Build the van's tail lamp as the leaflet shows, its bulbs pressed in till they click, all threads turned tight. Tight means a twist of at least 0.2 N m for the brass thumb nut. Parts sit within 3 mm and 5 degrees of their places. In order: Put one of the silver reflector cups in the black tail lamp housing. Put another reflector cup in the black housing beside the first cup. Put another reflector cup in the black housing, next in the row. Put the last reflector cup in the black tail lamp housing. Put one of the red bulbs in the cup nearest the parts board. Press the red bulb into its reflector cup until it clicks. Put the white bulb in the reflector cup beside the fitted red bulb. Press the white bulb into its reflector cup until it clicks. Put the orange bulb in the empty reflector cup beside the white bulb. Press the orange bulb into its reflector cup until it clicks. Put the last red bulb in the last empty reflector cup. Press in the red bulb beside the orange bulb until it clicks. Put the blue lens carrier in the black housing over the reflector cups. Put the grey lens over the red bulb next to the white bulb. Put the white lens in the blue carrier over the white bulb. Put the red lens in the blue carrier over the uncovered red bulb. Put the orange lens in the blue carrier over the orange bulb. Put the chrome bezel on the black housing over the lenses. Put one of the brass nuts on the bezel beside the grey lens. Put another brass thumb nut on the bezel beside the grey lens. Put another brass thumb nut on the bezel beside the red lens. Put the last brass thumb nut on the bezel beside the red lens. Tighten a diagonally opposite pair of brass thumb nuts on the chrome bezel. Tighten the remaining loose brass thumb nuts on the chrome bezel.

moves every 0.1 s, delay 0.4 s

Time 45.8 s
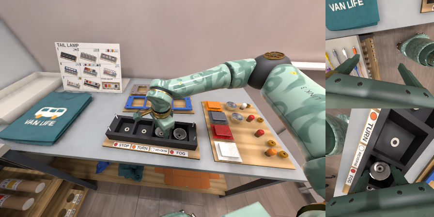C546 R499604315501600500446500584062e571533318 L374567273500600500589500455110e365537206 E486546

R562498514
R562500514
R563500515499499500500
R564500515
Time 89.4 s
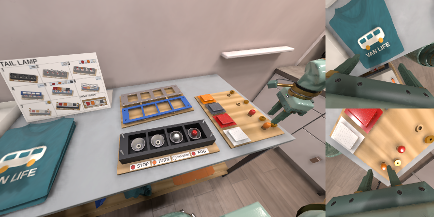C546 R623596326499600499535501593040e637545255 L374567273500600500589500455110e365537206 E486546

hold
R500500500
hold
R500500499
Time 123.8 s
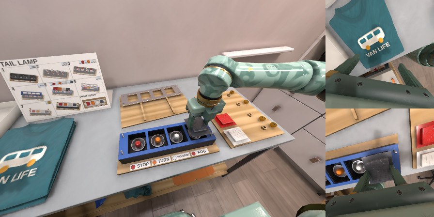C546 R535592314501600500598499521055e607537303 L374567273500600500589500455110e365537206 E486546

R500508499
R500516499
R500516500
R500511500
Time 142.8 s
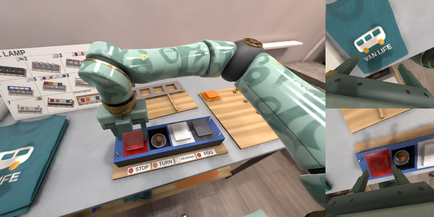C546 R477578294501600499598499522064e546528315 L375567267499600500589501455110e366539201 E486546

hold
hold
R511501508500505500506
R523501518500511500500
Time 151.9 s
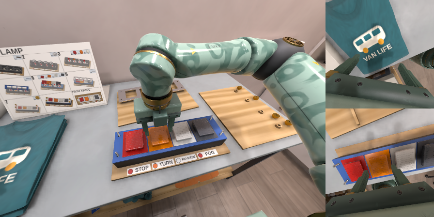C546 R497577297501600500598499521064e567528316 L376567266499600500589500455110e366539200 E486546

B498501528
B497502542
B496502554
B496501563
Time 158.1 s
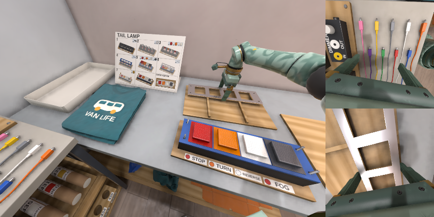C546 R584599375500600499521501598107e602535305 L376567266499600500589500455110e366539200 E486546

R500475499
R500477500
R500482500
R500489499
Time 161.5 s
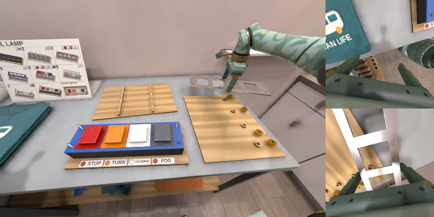C546 R584584374500600499521501598107e602527304 L376567266499600500589500455110e366539200 E486546

R447495470500496501500
R446498470499497501500
R445499469499497500500
R444499469500496500500
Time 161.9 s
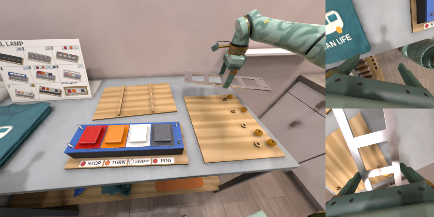C546 R570573366501600500518500598107e603522302 L376567266499600500589500455110e366539200 E486546

R444500469500496501500
R445500469499496501500
R445499469499496501500
R444499469500496501500
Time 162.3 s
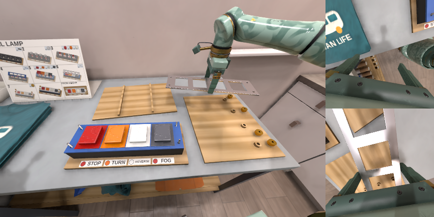C546 R547572353502600500513500599107e599521305 L376567266499600500589500455110e366539200 E486546

R445499469500496501500
R445500469500497500500
R445500469500497500500
R444499469499496501500
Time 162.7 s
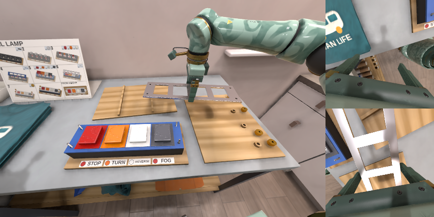C546 R523573340501600500507500600107e587520310 L376567266499600500589500455110e366539200 E486546

R444499469499496501500
R445500469500496501500
R446501470500497501500
R455504475500497501500
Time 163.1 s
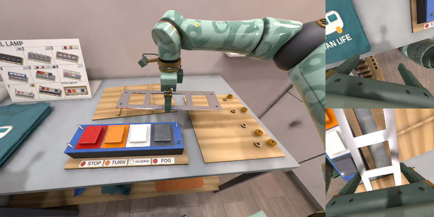C546 R499573327502600501503499600107e568520314 L376567266499600500589500455110e366539200 E486546

R467508481
R482510490500499501500
R493510496
R498507499
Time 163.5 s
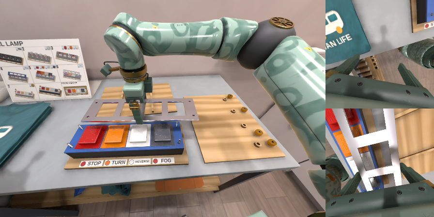C546 R477573314502600500498500600107e547520313 L376567266499600500589500455110e366539201 E486546

R500503499
hold
hold
R500499500
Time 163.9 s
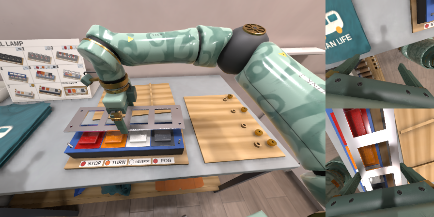C546 R470578310501600500496500600107e542523313 L376567266499600500589500455110e366539200 E486546

hold
R500499498
R501500490
R501501481
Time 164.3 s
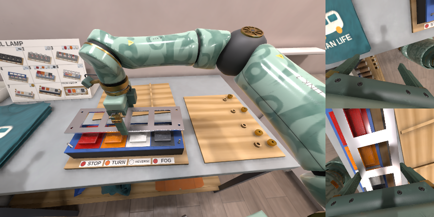C546 R470578310501600500496500600107e542523313 L376567266500600500589500455110e366539200 E486546

R501501478
R500500479
R500500485
R500501491
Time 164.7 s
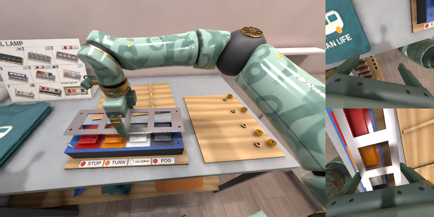C546 R470579306501600500496500600107e542523313 L376567266500600500589500455110e366539200 E486546

R501503495
R501506498
R500507500
R500507500
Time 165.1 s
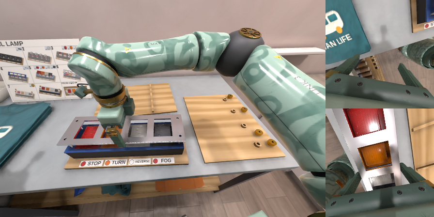C546 R470580300501600500496500600107e541524313 L376567266500600500589500455110e366539200 E486546

R500506500
R501505499
hold
hold
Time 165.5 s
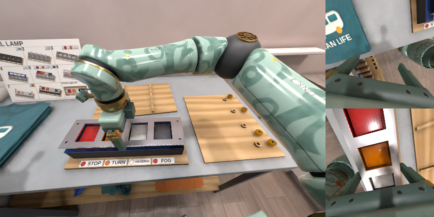C546 R470583299501600500496500600107e541526313 L376567266500600500589500455110e366539200 E486546

R500499500
hold
hold
R500502499
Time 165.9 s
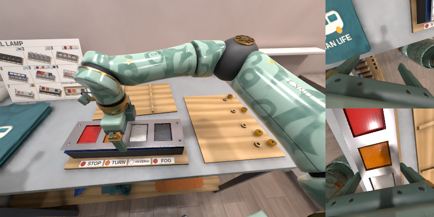C546 R470584299501600500496500600107e541527313 L376567266500600500589500455110e366539200 E486546

R500505499
R501506499
R501504500
R500502500
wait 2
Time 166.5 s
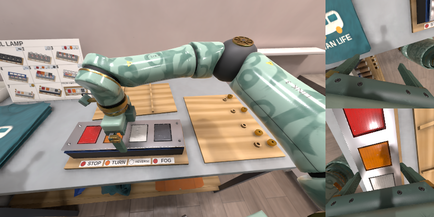C546 R470586299501600500496500600107e541528313 L376567266500600500589500455110e366539200 E486546

R501500499500500501510
hold
R500499500
R500492500
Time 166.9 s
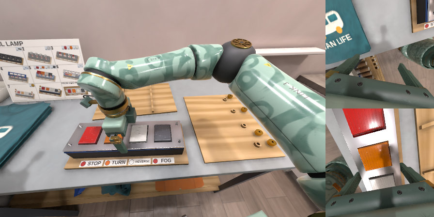C546 R470587299501600500496500600107e541528313 L376567266499600500589500455110e366539200 E486546

R501484500
R506473502
R514466507501500500460
R531473516500499499460
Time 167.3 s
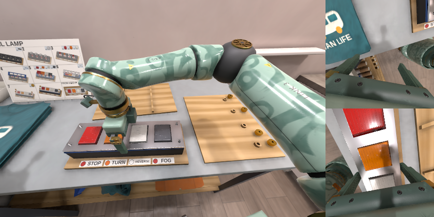C546 R470586299500600500496500600110e541528313 L376567266500600500589500455110e366539200 E486546

R546485525500497499460e548494505
R554494529500497500468
R556498529500497500500
R556500529500497499500
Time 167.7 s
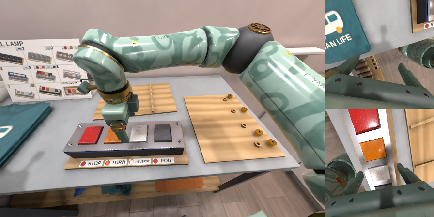C546 R477574303501600501495499600070e549520314 L376567266500600500589500455110e366539201 E486546

R556500530500497499500
R556500530500498499500
R556500530500498499500
R555500529500497499500
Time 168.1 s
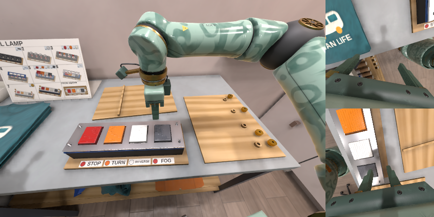C546 R500572316500600500491500600038e573520313 L376566266500600500589500455110e366539200 E486546

R556500529500497499500
R556500530500498499500
R556501530500498499500
R556501530500497499500
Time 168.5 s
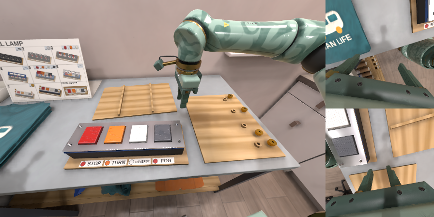C546 R524572329500600500487500599038e593520307 L376566266500600500589500455110e366539200 E486546

R556500530501497499500
R556499531501497499500
R556500530500497499500
R556503530500497499500
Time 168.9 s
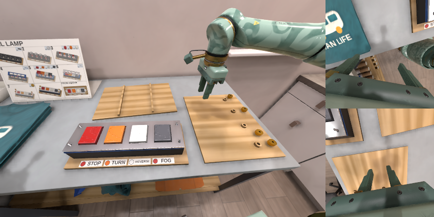C546 R548572342500600499483501599038e607522300 L376566266500600500589500455110e366539200 E486546

R556506530
R554512529501498499500
R551519527501497499500
R538526520
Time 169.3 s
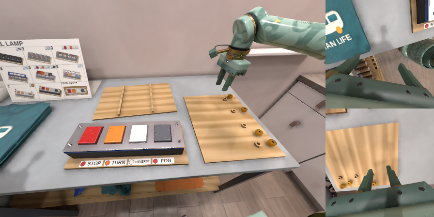C546 R572573356500600499479501598038e612523296 L376566266500600500589500455110e366539200 E486546

R523530512
R510524506
R503515502
R501507500
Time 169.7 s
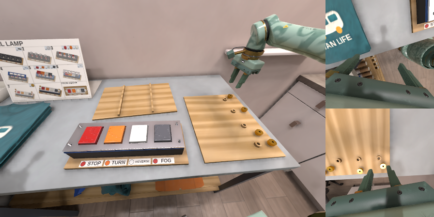C546 R592580367500600499476501597038e611527297 L376566266499600500589500455110e366539200 E486546

R500504500
hold
hold
hold
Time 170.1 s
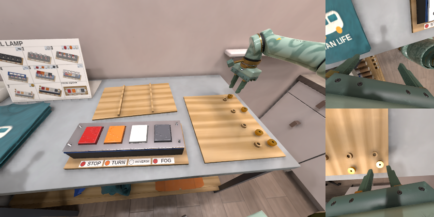C546 R594588368500600499476501597038e611530298 L376566266499600500589500455110e366539200 E486546

R500509499
R499519500
R499522500
R499519500
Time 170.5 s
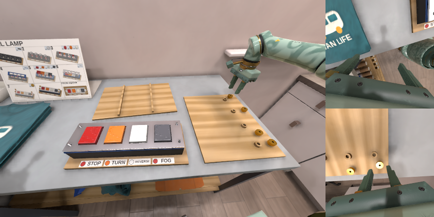C546 R594588368501600500476500597038e611530298 L376566266499600500589500455110e366539200 E486546

R500513499
R501508500500500500480
hold
hold
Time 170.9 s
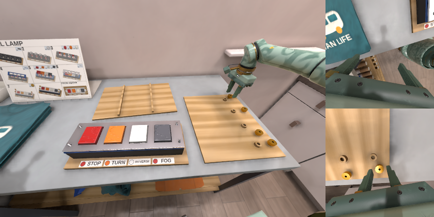C546 R594597368501600499476501597038e611534298 L376566266499600500589500455110e366539200 E486546

hold
R500497499
R499485499500500500491
R497470497
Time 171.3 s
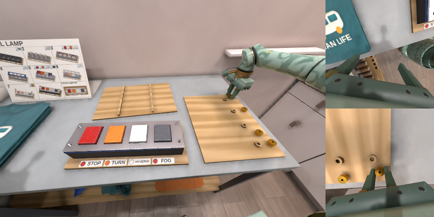C546 R594599369501600499476501597024e611535299 L376566266499600500589500455110e366539200 E486546

R489458492
R480455485
R470460478
R462468472
R457477468
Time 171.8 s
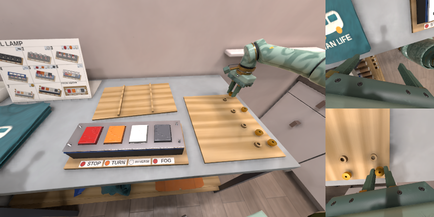C546 R593591368501600500476501597024e612530297 L376566266499600500589500455110e366539200 E486546

R454483466e501490498
R453489466499501501500e497491500
R452493466
R451496465
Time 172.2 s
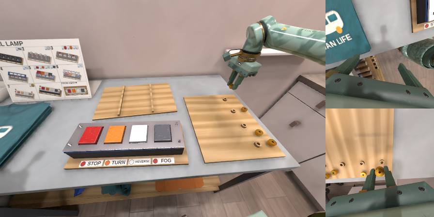C546 R579575358501600500476500597024e614524294 L376567266499600500589500455110e366539200 E486546

R451499464
R452500465500501501500
R452500465
R452500465
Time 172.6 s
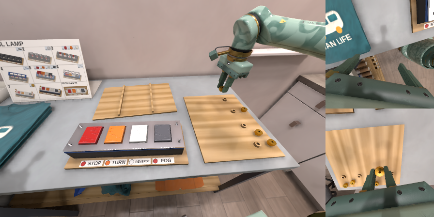C546 R559571343501600500477500597024e612522295 L376567266499600500589500455110e366539201 E486546

R452500465
R452500465499501501500
R454501466
R462506472
